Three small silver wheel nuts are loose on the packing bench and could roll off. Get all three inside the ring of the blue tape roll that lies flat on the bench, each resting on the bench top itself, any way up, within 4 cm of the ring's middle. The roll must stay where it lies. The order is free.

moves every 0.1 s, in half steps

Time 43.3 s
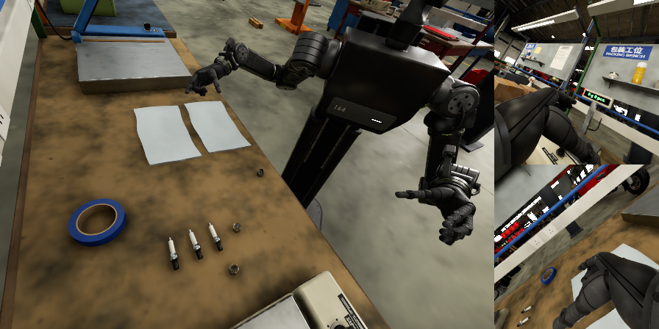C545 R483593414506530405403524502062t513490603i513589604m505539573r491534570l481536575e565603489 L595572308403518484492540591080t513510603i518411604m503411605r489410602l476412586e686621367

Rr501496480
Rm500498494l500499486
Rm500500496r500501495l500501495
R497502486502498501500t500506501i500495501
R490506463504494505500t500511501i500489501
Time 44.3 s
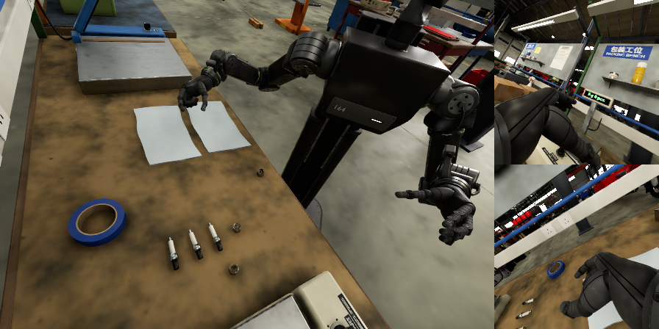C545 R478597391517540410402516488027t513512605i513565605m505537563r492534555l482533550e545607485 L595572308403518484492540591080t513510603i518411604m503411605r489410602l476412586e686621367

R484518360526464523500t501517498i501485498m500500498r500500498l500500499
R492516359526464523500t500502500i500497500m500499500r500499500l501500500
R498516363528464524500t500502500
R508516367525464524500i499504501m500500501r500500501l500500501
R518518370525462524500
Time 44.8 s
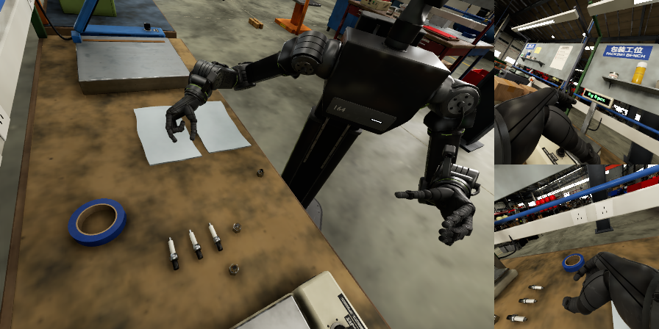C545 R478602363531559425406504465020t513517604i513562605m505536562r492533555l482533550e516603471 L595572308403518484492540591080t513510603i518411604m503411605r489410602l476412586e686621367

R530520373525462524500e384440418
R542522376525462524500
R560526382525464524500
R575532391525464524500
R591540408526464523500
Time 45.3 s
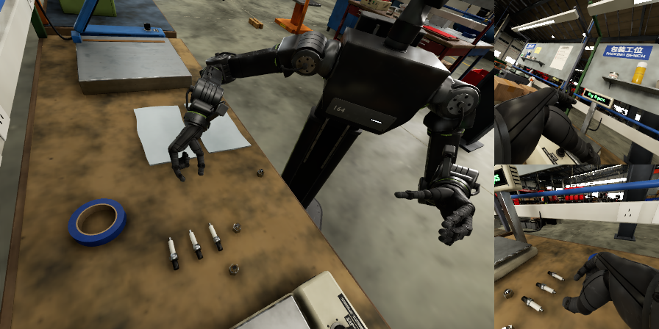C545 R489608339537576446419498442020t513517604i513562605m505537562r492534555l482533550e495591453 L595572308403518484492540591080t513510603i518411604m503411605r489410602l476412586e686622367

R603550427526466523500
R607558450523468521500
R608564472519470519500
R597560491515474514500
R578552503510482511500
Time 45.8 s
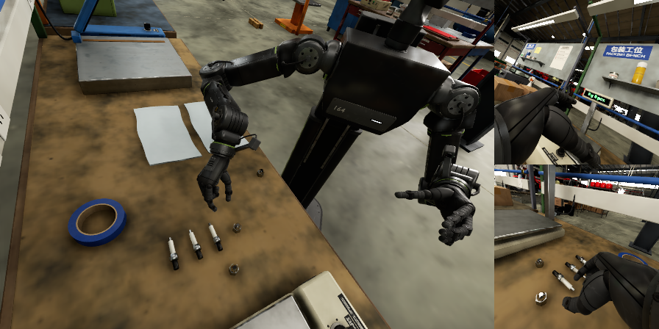C545 R509620331535587466433498426020t513517604i513562605m505537562r492534555l482533550e492593438 L595572308403518484492540591080t513510603i518411604m503411605r489410602l476412586e686622367

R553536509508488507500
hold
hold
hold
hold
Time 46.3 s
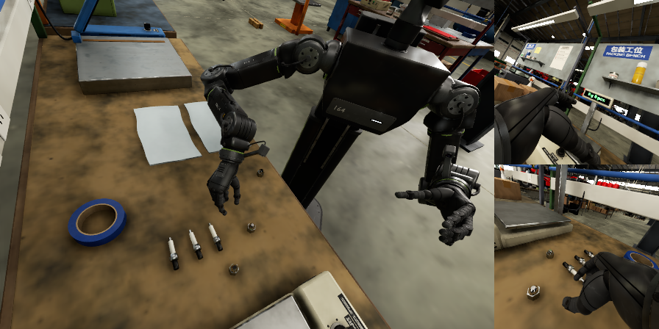C545 R513624332534589469436498423020t513517604i513562605m505537562r492534555l482533550e493596437 L595572308403518484492540591080t513510603i518411604m503411605r489410602l476412586e686621367

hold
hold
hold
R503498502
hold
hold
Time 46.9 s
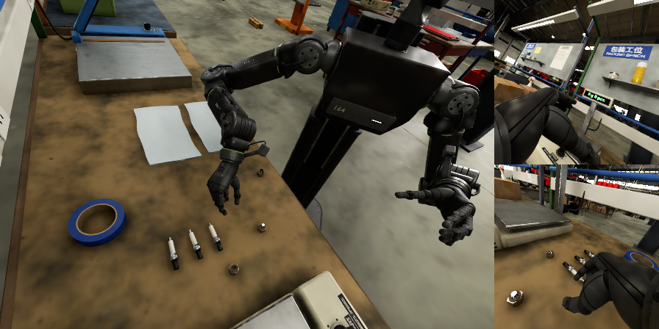C545 R513624332534589469436498423020t513517604i513562605m505537562r492534555l482533550e493596437 L595572308403518484492540591080t513510603i518411604m503411605r489410602l476412586e686621367

hold
R519496500500498500500
R540496496500494500500
R565494490500488500500
R579498485500484500500
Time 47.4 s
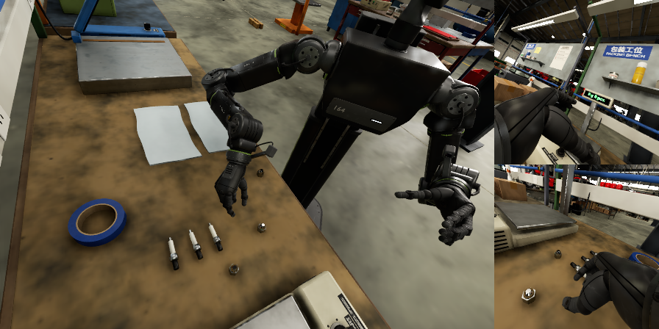C545 R518624332535589470438498422020t513517604i513562605m505537562r492534555l482533550e494598435 L595572308403518484492540591080t513510603i518411604m503411605r489410602l476412586e686622367

R587512480500482500500
R584530476498482499500
R568544476498486499500
R550548479
R533542485
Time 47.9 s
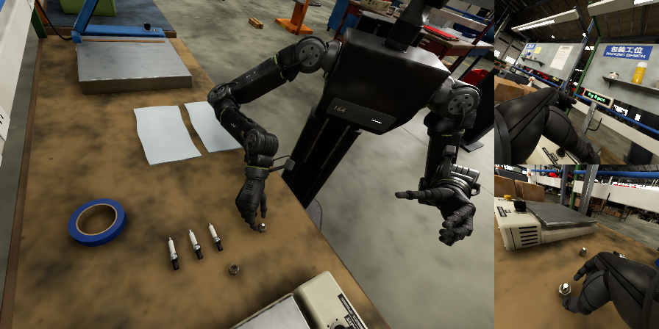C545 R534630327539588474446498416020t513517604i513562605m505537562r492534555l482533550e501607428 L595572308403518484492540591080t513510603i518411604m503411605r489410602l476412586e686622367

R521530489
R510518495
hold
hold
R502500501
hold
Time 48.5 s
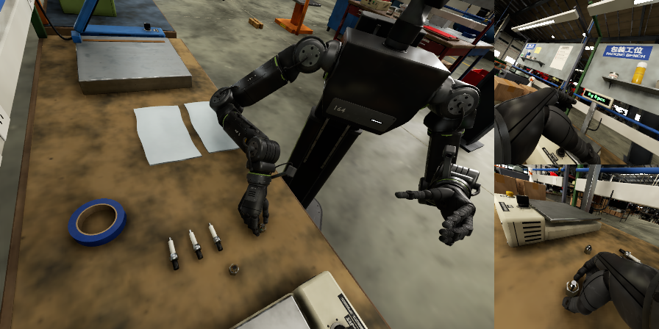C545 R536634326539588474447498415020t513517604i513562605m505537562r492534555l482533550e503609426 L595572308403518484492540591080t513510603i518411604m503411605r489410602l476412586e686621367

hold
Rt500505500i500495500
hold
Rt500505500i500495500
Rt500504500i500494500
Rt500504500i500495500
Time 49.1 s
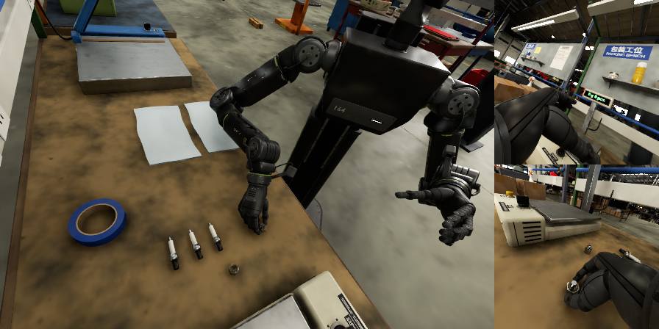C545 R536634326539588474447498415011t513523604i513555606m505537562r492534555l482533550e503609426 L595572308403518484492540591080t513510603i518411604m503411605r489410602l476412586e686621367

Ri500494500
Rt499504500
Rt500503499i501495498l501500499
Rt500508498i501491497m500500498r500500498l501500498
Rt501512496i502488495m500500497
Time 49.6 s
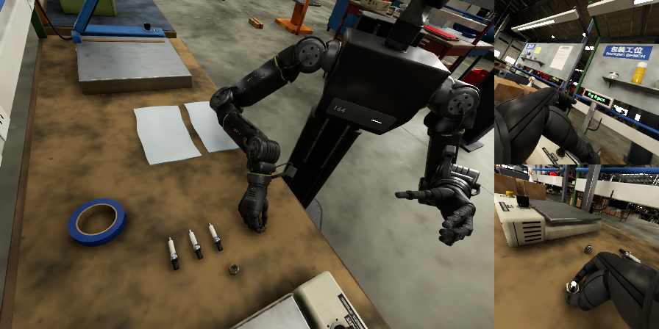C545 R536634326539588474447498415008t513524605i513552605m505537562r492534555l482533549e503609426 L595572308403518484492540591080t513510603i518411604m503411605r489410602l476412586e686621367

R501492503i502489496r500500497l501500498
R499478502t501512496i502488496m500500497l500500498
R490458501502506501500m500500497r500500498
R474440501502514501500r500500498l500500498
R447430498502524501500e477470484
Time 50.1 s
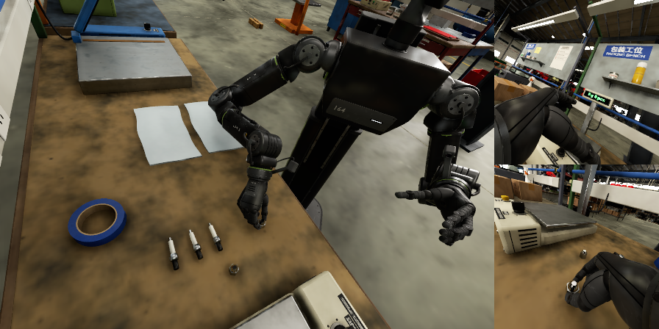C545 R534627325537589473443499418008t513524604i513552605m505537557r492534551l482533546e502608425 L595572308403518484492540591080t513510603i518411604m503411605r489410602l476412586e686622367

R420428496503534502500m500500497r500500498l501501498e457446486
R400436495504540500500e444422487
R391448495504544500500t502512497r500500498l500500498e440410492
R388460495504546500500m500500498r500501498l500500498e446412493
R390470496505548503500e456422492
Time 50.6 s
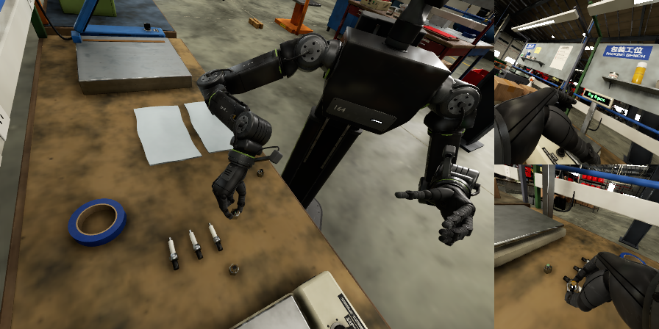C545 R515617324529590467424501435008t513524604i513552605m506537555r492534549l482534544e492594423 L595572308403518484492540591080t513510603i518411604m503411605r489410602l476412586e686621367

R393476496505548503500e467434489
R395482495505548503500e476444485
R397486496505548503500m500501499r500501499l500501500e483452482
R398490494505548503500e487456476
R400494495505548503500e489462475
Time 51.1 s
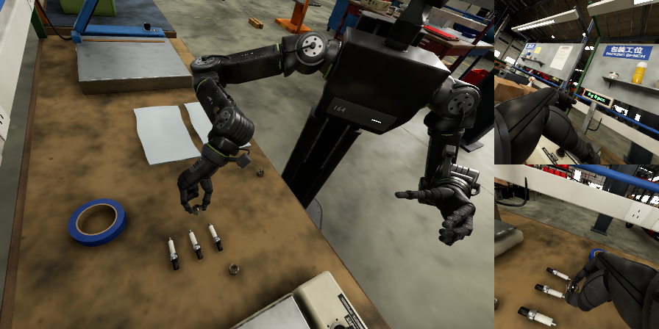C545 R493614322516591463407501463008t513524604i513552605m506538553r492535548l482534543e487582421 L595572308403518484492540591080t513510603i518411604m503411605r489410602l476412586e686621367

R400496495503548502500e493466470
R400500495503548502500e494464468
R398502494506548501500e495460462
R396504493505548503500e497458454
R394506494505548503500e501464452
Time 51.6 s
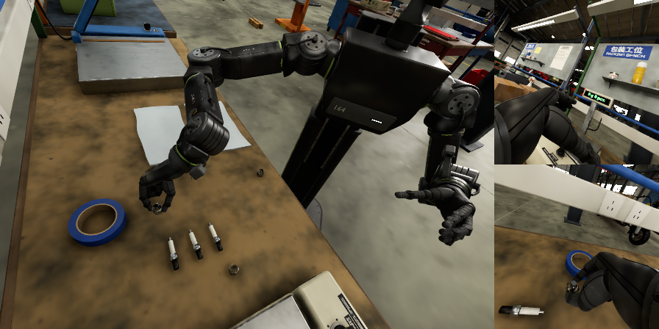C545 R469615321502593463400502500008t513524604i513552605m506538553r492535548l482535543e485574414 L595572308403518484492540591080t513510603i518411604m503411605r489410602l476412586e686621367

R389510494505548503500e506470443
R385514493505548503500e512472435
R383518492505546503500e518478427
R386520492503542502500e526490422
R401520494502534504500e529502424
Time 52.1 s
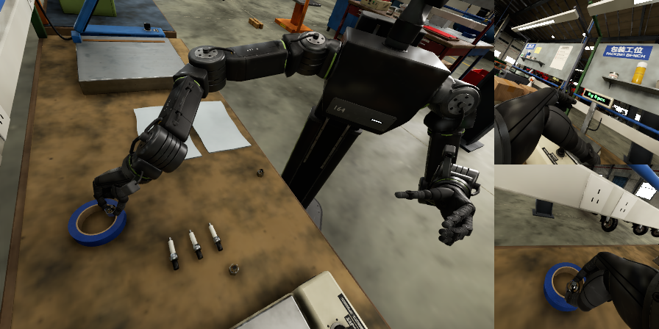C545 R447618319491594467404501529008t513524604i513552605m506538553r492535548l482535543e488569402 L595572308403518484492540591080t513510603i518411604m503411605r489410602l476412586e686621367

R420520496502526504500
R447514498502516504500
R473508498
hold
hold
